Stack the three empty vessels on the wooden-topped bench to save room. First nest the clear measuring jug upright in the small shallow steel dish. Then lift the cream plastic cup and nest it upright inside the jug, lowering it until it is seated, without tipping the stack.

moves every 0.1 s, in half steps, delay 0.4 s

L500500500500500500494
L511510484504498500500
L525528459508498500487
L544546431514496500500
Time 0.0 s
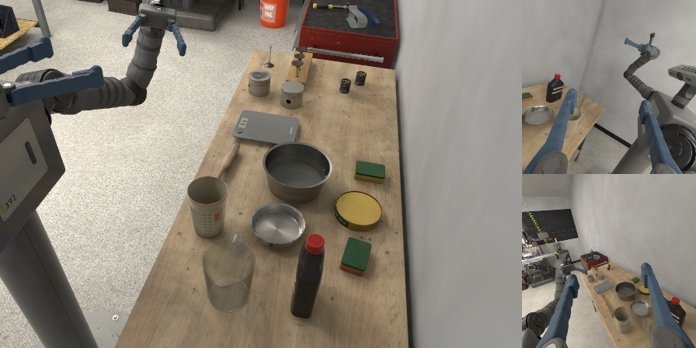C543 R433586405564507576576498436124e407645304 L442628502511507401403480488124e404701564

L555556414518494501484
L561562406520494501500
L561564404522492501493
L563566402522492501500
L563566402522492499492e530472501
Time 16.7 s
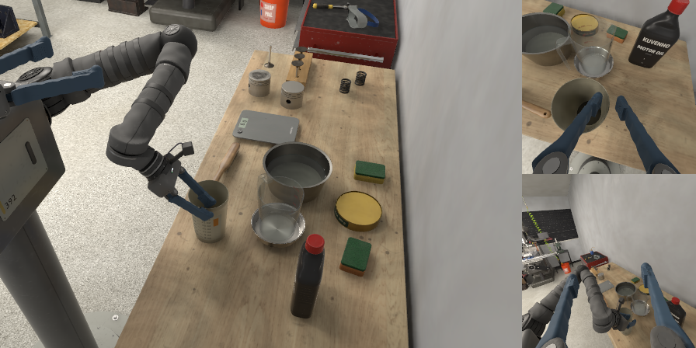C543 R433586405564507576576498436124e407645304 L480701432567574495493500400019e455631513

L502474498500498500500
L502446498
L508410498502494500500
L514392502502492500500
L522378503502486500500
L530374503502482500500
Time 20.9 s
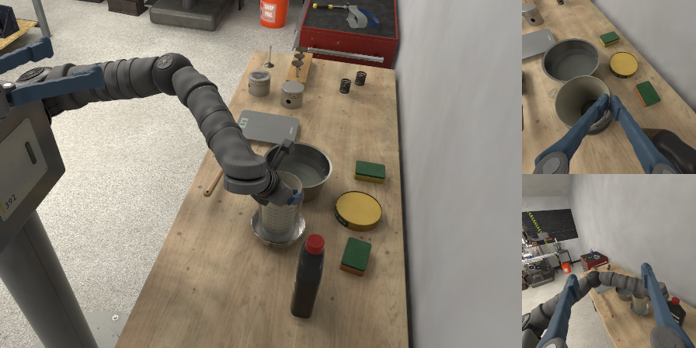C543 R433586405564507576576498436124e407645304 L533693437549573547564506424002e457633477

L500502500
L500506500
L500510500
L498512500
L498512500
L500510500
L500500500
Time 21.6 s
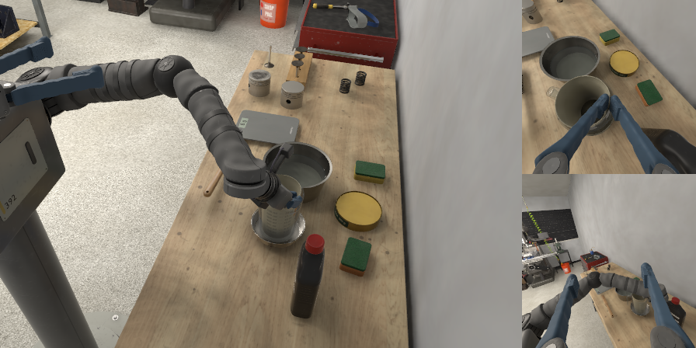C543 R433586405564507576576498436124e407645304 L533695437549573547564506424002e458634477

hold
hold
hold
hold
hold
L500500500500500500510
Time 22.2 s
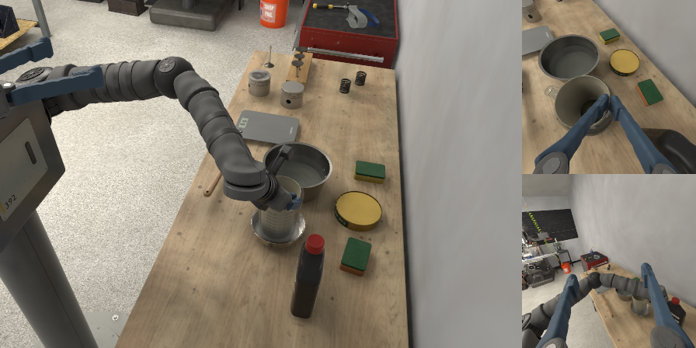C543 R433586405564507576576498436124e407645304 L533696437549573547564506424002e458634477

L500500500500500500503
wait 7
L500480500
L498458500
L490426502
L478410507500500500539
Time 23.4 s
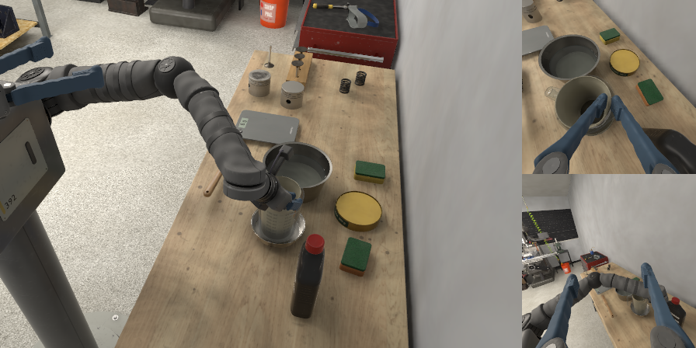C543 R433586405564507576576498436124e407645304 L533696437549573547564506424008e458634477

L449410516
L423426528500500500540
L403442533502500500540
L397454537502498500540
L407464533500498500540
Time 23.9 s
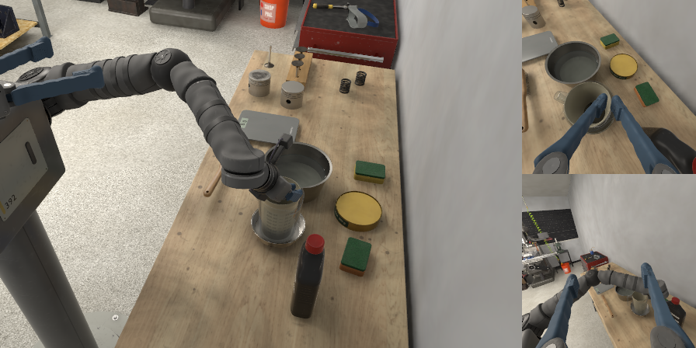C543 R433586405564507576576498436124e407645304 L531686437549573547564506424008e456628478

L423474528500498502540
L451484516500498502540
L474494507502498502540
L492498502500498502540
L498500502500498502540
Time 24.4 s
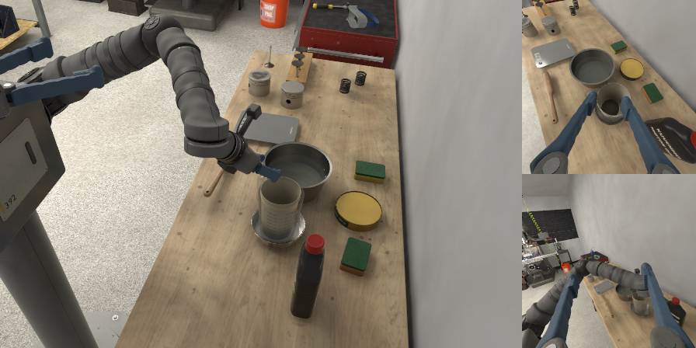C543 R433586405564507576577498436124e407645304 L513673444550572547564505423048e451614490

L500500500500500500527
L500500500
hold
hold
hold
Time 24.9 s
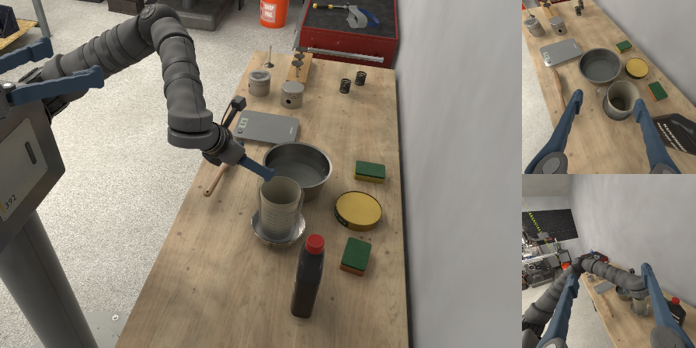C543 R433586405564507576576498436124e407645304 L507671446549573547565506424113e449611494

hold
hold
hold
hold
hold
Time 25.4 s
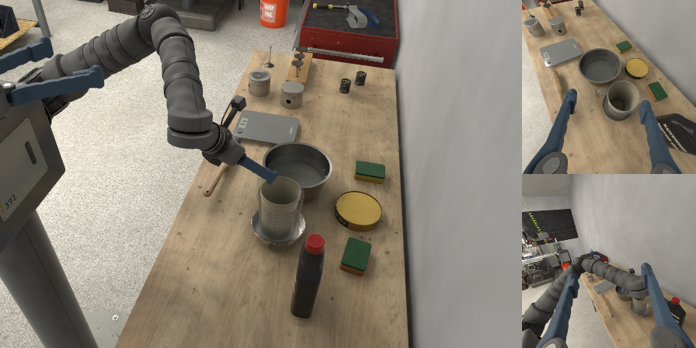C543 R433586405564507576576498436124e407645304 L507671446550573547564506424124e449611494

hold
hold
hold
hold
hold
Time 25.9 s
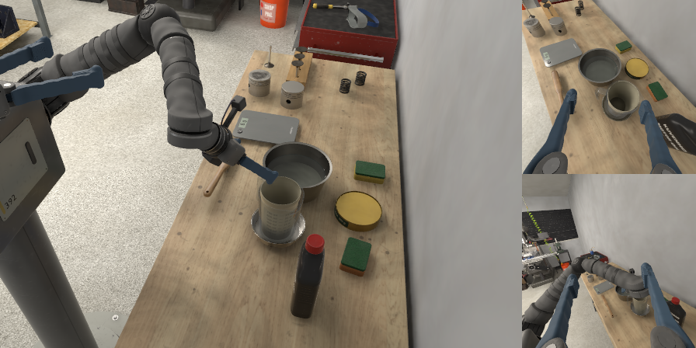C543 R433586405564507576576498436124e407645304 L507671446550573547564506424124e449611494

done
